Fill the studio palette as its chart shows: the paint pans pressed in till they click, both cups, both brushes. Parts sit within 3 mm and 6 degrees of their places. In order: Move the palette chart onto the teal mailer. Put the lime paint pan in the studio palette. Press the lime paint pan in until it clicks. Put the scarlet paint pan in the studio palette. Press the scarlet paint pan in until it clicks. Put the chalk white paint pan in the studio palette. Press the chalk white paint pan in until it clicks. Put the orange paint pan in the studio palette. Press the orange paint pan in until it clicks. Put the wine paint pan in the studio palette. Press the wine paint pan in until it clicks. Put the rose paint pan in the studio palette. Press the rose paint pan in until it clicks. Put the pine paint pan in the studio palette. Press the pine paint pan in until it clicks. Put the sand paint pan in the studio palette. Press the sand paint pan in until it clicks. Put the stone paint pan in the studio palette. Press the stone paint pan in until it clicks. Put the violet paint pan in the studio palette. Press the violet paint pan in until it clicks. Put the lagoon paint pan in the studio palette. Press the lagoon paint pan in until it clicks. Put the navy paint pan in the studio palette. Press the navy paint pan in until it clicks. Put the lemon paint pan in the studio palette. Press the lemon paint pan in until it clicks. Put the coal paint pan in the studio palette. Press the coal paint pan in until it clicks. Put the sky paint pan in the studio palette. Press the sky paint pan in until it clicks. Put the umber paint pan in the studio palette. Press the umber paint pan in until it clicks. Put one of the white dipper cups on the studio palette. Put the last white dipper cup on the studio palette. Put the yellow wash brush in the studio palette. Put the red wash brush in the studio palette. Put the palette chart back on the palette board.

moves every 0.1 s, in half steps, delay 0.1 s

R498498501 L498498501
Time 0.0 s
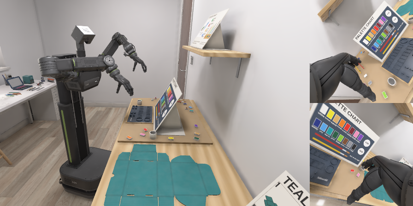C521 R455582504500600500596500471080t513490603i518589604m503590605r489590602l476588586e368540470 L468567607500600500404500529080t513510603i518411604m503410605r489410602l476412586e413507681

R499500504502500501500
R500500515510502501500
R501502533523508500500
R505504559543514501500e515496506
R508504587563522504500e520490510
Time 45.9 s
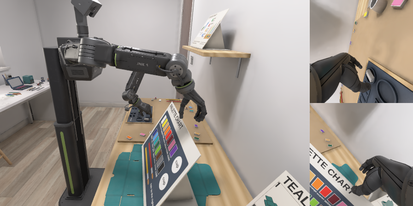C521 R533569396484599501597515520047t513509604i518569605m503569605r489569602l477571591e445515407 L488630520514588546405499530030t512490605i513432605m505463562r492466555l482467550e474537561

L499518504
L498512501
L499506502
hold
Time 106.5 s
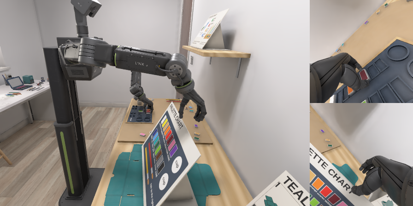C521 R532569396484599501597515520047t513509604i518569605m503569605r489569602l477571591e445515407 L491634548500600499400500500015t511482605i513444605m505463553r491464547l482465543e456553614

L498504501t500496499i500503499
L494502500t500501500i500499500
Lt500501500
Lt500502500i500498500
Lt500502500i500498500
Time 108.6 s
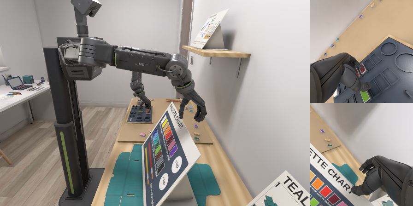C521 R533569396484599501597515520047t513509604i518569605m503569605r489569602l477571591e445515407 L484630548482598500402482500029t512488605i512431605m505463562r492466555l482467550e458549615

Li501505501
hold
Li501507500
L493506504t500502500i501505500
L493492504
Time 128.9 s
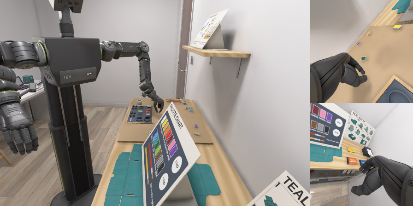C521 R413572352500600500578500437046t513509604i518569605m503569605r489569602l477571592e320521373 L507621527500600500402500520000t513470604i514452605m506464560r492466553l482467548e473522582

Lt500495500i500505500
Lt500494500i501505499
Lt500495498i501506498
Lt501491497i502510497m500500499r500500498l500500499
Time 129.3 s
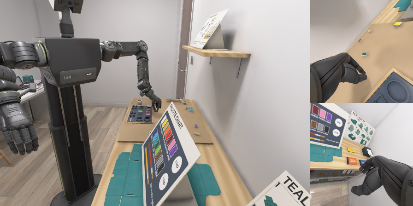C521 R413572352500600500578500437046t513509604i518569605m503569605r489569602l477571592e320521373 L504621529500600500402500518000t512466605i514456606m506464562r492466555l482467550e471521583

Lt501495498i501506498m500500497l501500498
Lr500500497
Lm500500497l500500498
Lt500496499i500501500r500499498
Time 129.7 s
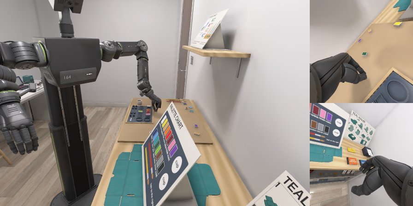C521 R413572352500600500578500437046t513509604i518569605m503569605r489569602l477571592e320521373 L504621529500600500402500518000t512467605i514458605m506464559r492466553l482467548e471521583

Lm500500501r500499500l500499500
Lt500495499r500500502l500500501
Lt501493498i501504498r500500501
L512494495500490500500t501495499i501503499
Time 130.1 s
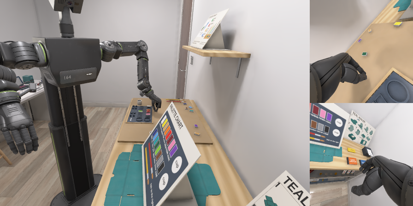C521 R413572352500600500578500437046t513509604i518569605m503569605r489569602l477571592e320521373 L504621529499600500402500518000t512466605i514457605m506464559r492466553l482466548e471521583

L541486486501468498500t500507500i499492501m500500501r500500501
L573482474501448498500t500520500i498479501m500500502l500500501
L604486462501432498500t500525500i498475500m500500503r500500502
L620498455500426500500l500500501
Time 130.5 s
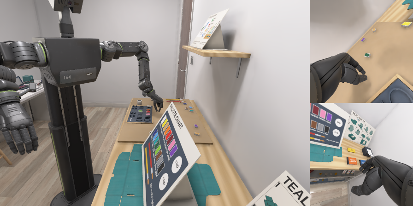C521 R413572352500600500578500437046t513509604i518569605m503569605r489569602l477571592e320521373 L509620528500600500400500505003t512472605i514449606m506464561r492466554l482467549e473523581

L623512452500426500500t500509499
L609524457500434500500
L584538467501450498500i500500499l501500501
L554540477501466498500
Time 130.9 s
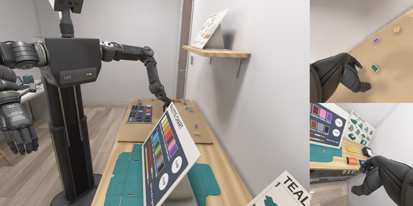C521 R414572352500600500578500437046t513509604i518569605m503569605r489569602l477571592e320521373 L528621521500600500406500467030t512490604i512431606m506464563r492466555l482467549e484532571

L528530489
hold
hold
hold
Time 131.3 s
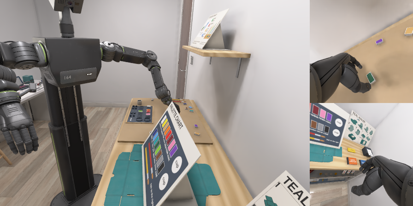C521 R413572352500600500578500437046t513509604i518569605m503569605r489569602l477571592e320521373 L535626518500600500411500454030t512490604i512431605m506464563r492466555l483467550e489538563

hold
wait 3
L496498499
hold
hold
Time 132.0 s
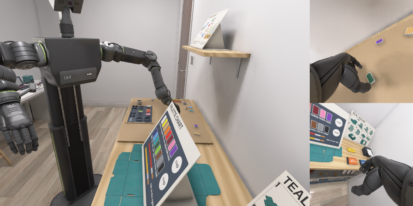C521 R413572352500600500578500437046t513509604i518569605m503569605r489569602l477571592e320521373 L535627518500600500412500453030t512490604i512431605m506464563r492466555l483467550e489538563

hold
L498528501t500497500i500503500
L497552503499500502500t500494500i500505500
L497558503i500505500
L499544504t500496500i500505500
